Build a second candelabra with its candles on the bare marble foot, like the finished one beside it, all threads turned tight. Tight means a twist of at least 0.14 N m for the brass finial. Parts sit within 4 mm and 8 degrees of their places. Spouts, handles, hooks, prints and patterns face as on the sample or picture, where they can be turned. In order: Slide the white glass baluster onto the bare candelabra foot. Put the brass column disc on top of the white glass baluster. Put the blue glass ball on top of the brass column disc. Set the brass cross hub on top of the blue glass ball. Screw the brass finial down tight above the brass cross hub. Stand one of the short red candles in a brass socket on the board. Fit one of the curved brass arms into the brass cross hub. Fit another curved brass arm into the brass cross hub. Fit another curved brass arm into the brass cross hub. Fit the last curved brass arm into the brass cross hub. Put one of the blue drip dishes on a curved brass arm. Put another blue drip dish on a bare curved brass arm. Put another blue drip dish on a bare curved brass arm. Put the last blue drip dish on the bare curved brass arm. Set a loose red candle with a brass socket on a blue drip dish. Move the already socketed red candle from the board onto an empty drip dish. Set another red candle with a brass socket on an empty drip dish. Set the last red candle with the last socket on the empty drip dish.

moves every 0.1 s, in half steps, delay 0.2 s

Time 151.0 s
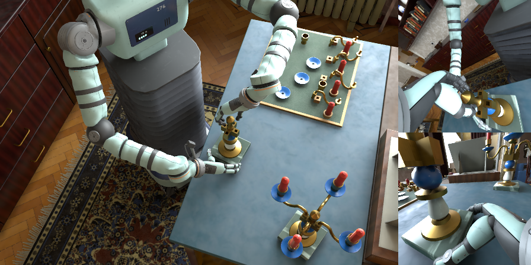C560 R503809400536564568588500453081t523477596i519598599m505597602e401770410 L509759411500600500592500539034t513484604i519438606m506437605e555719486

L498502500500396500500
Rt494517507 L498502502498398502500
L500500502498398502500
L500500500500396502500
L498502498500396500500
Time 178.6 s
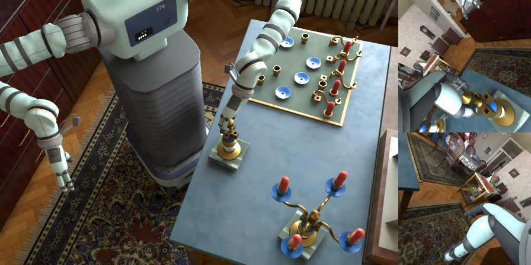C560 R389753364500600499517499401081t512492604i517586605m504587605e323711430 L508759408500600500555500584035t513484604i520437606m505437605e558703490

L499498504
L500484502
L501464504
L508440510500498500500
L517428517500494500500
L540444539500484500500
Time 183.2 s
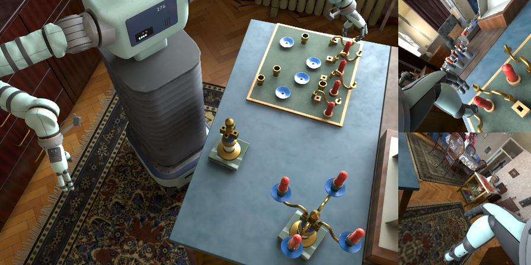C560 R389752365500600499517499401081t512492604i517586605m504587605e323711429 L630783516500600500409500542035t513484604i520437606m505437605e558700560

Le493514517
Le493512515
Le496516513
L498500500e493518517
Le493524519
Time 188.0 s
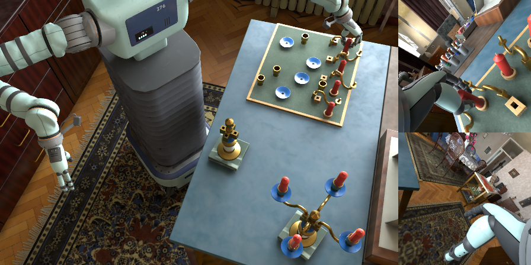C560 R389752365500600499517499401081t512492604i517586605m504587605e323711429 L628790517501600500410501543012t512475604i520451606m506449605e546745570

L407470547t504473488i496514494m499513493e438484576
L400478550t504472488i496515494m498514493
L402484550500498502500m498514493
L406492549
L422504539
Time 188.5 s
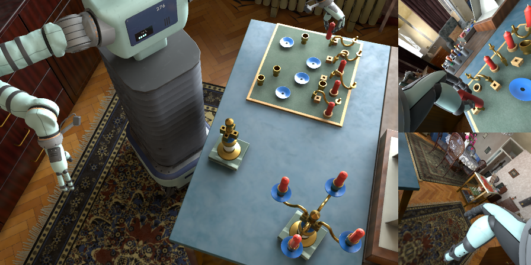C560 R389752365500600499517499401081t512492604i517586605m504587605e323711429 L606780528501600500410501543012t512475604i520451606m504449605e529741590

L449516526
L473520516
L489512506
L498506502500500502500
hold
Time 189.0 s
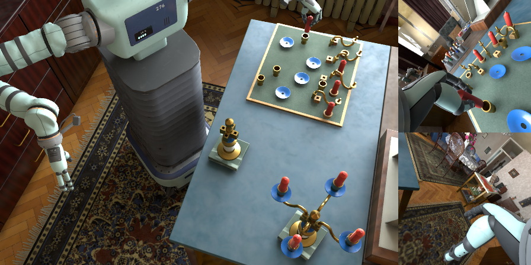C560 R389752365500600499517499401081t512492604i517586605m504587605e323711429 L591781535501600500409501542012t512475604i520451606m504449605e517742597

hold
L500510500498500500500
L500518498
L500520498498500502500
L500520500498500502500
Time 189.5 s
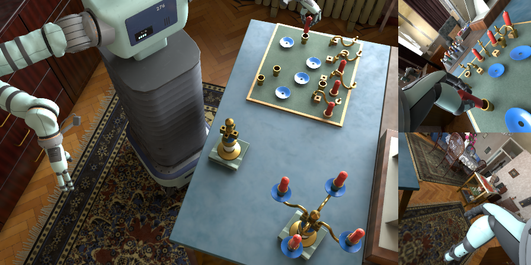C560 R389752365500600499517499401081t512492604i517586605m504587605e323711429 L591783535500600499409501542012t512475604i520451606m504449605e516743596

L500520500498500500500
L500520500
L500520500
L500522500
L500524502
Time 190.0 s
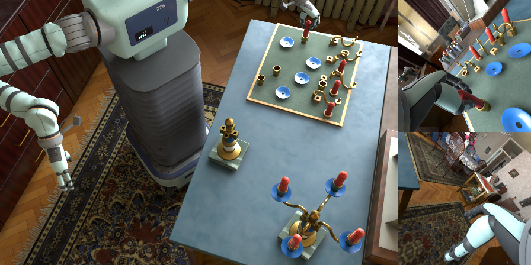C560 R389752365500600499517499401081t512492604i517586605m504587605e323711429 L591788535500600498409501543012t512475604i520451606m504449605e516746595

L500526502
L500528502e495516493
L500528502
L500522502
L500522502
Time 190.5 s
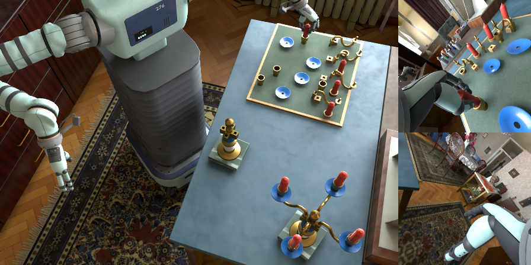C560 R389752365500600499517499401081t512492604i517586605m504587605e323711429 L591792535500600497410501543012t512475604i520452606m504449605e514750594

hold
hold
L502526502
L500530502
hold
hold
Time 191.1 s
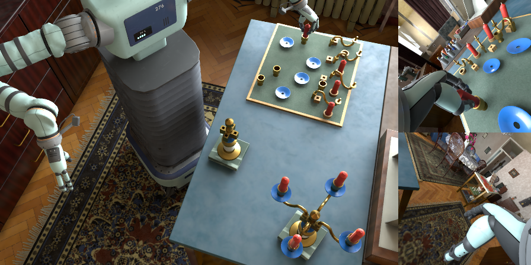C560 R388753365500600499517499401081t512492604i517586605m504587605e323711429 L591792535501600497409502542012t512474604i520452605m504449604e514750594

hold
L502516500
L500504500
L500502500
hold
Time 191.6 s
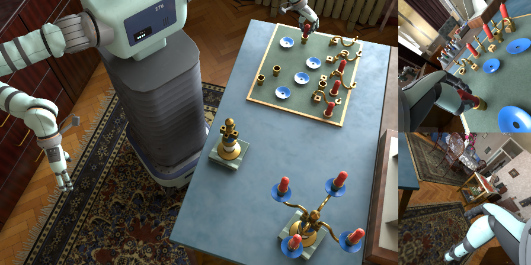C560 R389752365500600499517499401081t512492604i517586605m504587605e323711429 L591792535500600498409501543012t512474604i520451606m504449605e515749594

hold
hold
Lt502485495i499508497m500507497
Lt499500500i500501500m500501500
Lt500501500i500499500m500499500
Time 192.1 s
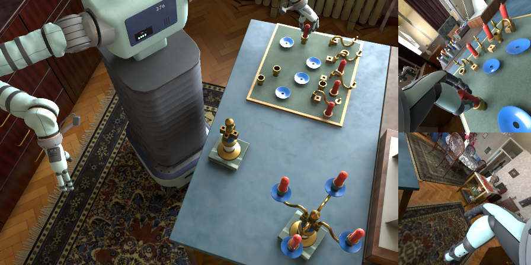C560 R389752365500600499517499401081t512492604i517586605m504587605e323711429 L591792535500600498409501543012t512475604i520451606m504449605e515749594

Lt500501500i499498500m500498500
Lt500501500i499498500m500498500
Lt500502500i500497500m500497500
Lt501508500i500488499m500491500
Lt501508500i500487499m501488500
Lt501506500i500491499m501493500
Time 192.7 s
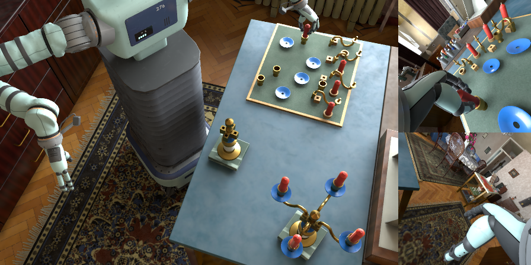C560 R389752365500600499517499401081t512492604i517586605m504587605e323711429 L591792535500600498409501543019t511478604i520448606m504445605e515749594

Lt501502500i500497500
hold
hold
L500494500
L500482502
L500466502
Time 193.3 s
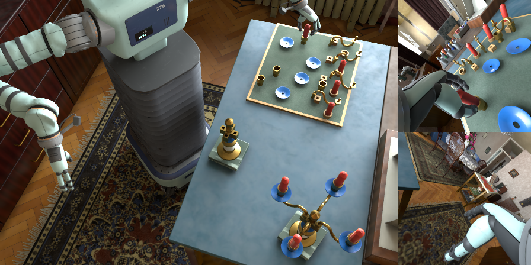C560 R389752365500600499517499401081t512492604i517586605m504587605e323711429 L591792535500600498409501542035t513485604i520437605m505437605e515749594

L500450502
L500446502
L500458502
L500476500
L500490500
